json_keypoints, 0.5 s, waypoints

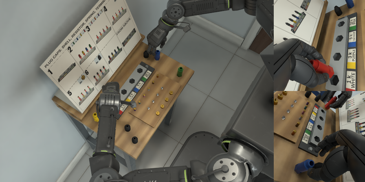R 509 -189 80, 0 0 -100, 24 97 0, 34, tips 13 16 104, 20 63 105, 5 63 105, -8 34 55, -18 33 50. L 528 81 82, 0 -1 -100, -63 77 -1, 16, tips 13 -25 104, 20 -53 105, 5 -53 105, -8 -35 48, -18 -35 44. Base. Camera 187 399 1189, 24 -32 -92, -83 -56 -2
{"right": {"points": [508.7, -188.6, 199.6, 502.5, -215.2, 79.7, 515.5, -162.8, 79.5], "thumb": [12.8, 16.4, 104.3], "index": [19.8, 62.7, 105.1], "middle": [5.2, 63.1, 105.1], "ring": [-8.3, 33.5, 55.3], "little": [-17.7, 32.7, 49.9]}, "left": {"points": [528.4, 82.6, 201.8, 517.0, 95.0, 81.6, 539.6, 67.5, 81.9], "thumb": [12.6, -24.9, 104.1], "index": [19.7, -53.5, 105.0], "middle": [5.5, -52.8, 104.8], "ring": [-8.0, -35.3, 48.3], "little": [-18.2, -34.8, 43.9]}, "base": [0.0, 0.0, 0.000]}

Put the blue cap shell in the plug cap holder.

{"right": {"points": [508.8, -189.4, 199.4, 502.5, -216.3, 79.4, 515.6, -163.3, 79.3], "thumb": [12.8, 15.5, 104.7], "index": [19.8, 63.0, 105.6], "middle": [5.2, 63.2, 105.1], "ring": [-8.6, 33.6, 55.4], "little": [-17.7, 32.3, 50.8]}, "left": {"points": [532.6, 92.7, 183.6, 525.7, 99.8, 63.6, 539.0, 83.3, 63.7], "thumb": [13.3, -32.2, 102.2], "index": [19.1, -49.5, 103.9], "middle": [5.4, -49.2, 103.4], "ring": [-8.1, -35.4, 48.1], "little": [-18.0, -34.9, 44.0]}, "base": [0.1, 0.0, -0.001]}
